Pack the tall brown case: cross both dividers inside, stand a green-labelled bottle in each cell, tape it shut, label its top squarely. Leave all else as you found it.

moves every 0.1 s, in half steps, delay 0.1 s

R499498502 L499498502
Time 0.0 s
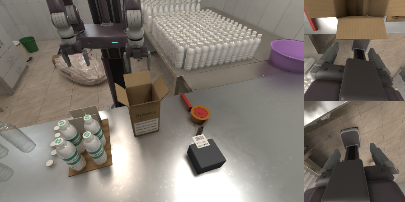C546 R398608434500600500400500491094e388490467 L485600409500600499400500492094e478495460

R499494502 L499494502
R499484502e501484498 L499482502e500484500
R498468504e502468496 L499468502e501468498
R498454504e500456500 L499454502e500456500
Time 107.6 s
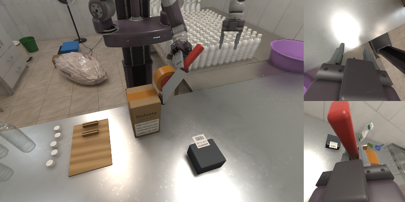C546 R535584381498534406426436478026e500505447 L602585435499595468408511537061e559481476

R538492513497500507500
R529494510498498504500
R515494506498498504500
hold
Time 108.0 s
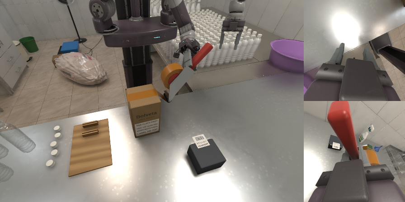C546 R544583384497533406429433479026e504508449 L602585435499595468408511537061e559480476

R497496503
hold
hold
hold
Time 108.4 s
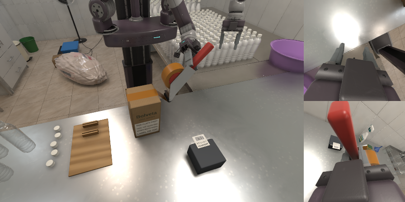C546 R544583384497533406429433479026e504509449 L602585435499595468408511537061e559480476

hold
R493498501 L493498501
L491496501
R493496501 L494496500
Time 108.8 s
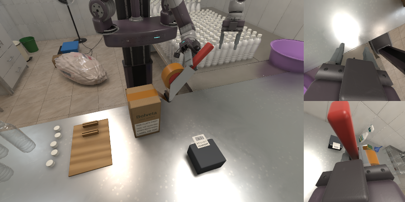C546 R544583384497533406429433479026e504509449 L601585435499595468408511537061e559480476

R495496502
hold
hold
R497488503495500511500
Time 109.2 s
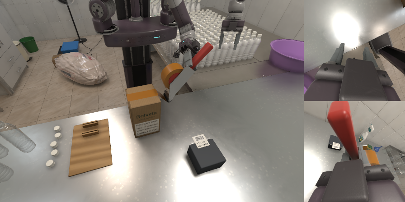C546 R543583384497533406429433479026e504509449 L601584435499595468408511537061e559480476

R495478502491502527500
R489478500491502533500
R486482498491500527500
R480488496493500517500
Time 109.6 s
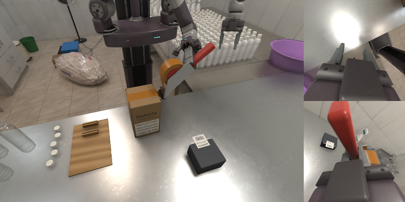C546 R542580383491527404442420483026e505510449 L601584435499595468408511537061e559480476

R477492497497500507500
R481496499
hold
R489502500
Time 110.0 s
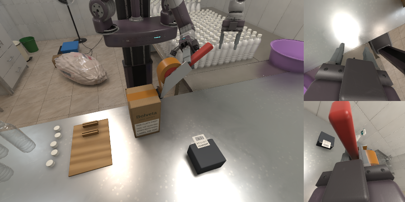C546 R540579383491526404444419484027e505509449 L601585435499595468408511537061e559480476

R492508499
R492514499
R491514501
R491516501
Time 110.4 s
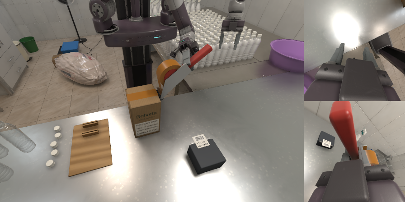C546 R540581383490526404444419484026e505510449 L601584435499595468408511537061e559480476

R493514501
R493510501
hold
hold
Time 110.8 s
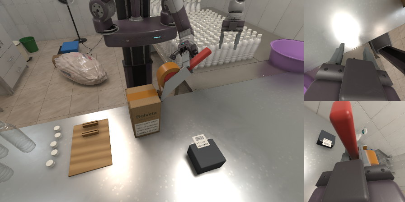C546 R540584383490525404444419484027e506513449 L601584435499595468408511537061e559480476

hold
R491508501
R491520501
R492526499
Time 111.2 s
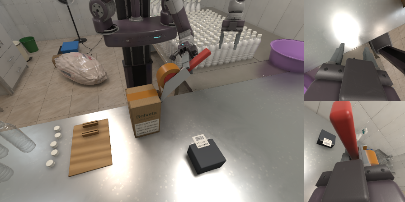C546 R539586383490526404444419484027e507513449 L601584435499595468408511537061e559480476

R492526499
R486516498500500500500
R477502497502500494500
R467486495503500486500
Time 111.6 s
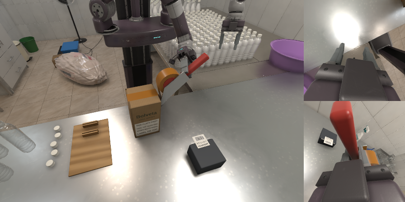C546 R539591382491527404442420483027e508517448 L601585435499595468408511537061e559480476

R462476493506502481500
R464476494506502481500
R468478493504502484500
R472480495503502488500
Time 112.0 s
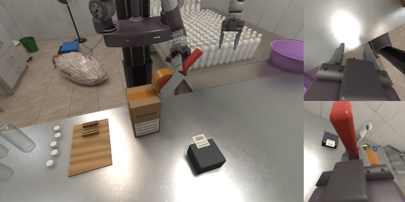C546 R533587381497533406429433479027e502509446 L601584435499595468408511537061e559480476

R472484495503502488500
R476490496
R487496499
R507498505499500508500
